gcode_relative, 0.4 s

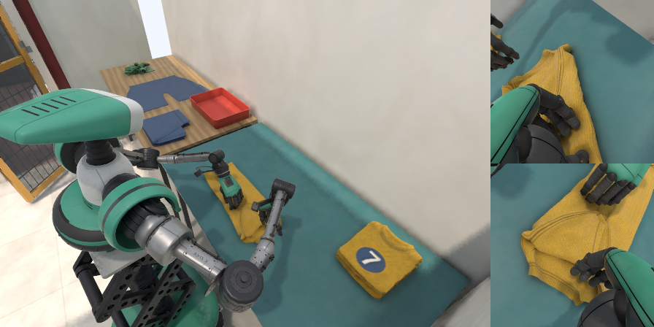R 416 -340 890, -7 -37 -93, 17 91 -38, 85, tips 15 -3 124, 21 97 126, 4 97 125, -12 97 122, -28 98 106. L 407 -97 818, -1 -1 -100, 16 99 -1, 27, tips 15 -27 124, 21 -70 125, 4 -68 125, -13 -63 122, -28 -66 109. Base. Camera -38 -705 1717, 50 56 -66, 73 -68 -2

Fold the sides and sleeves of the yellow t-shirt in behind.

T1 G91 G1 X35.2 Y18.8 Z-2.1 A0.1 B0.0 C6.6 S84.6
T2 G91 G1 X0.0 Y0.0 Z0.0 A0.0 B0.0 C0.0 S28.3
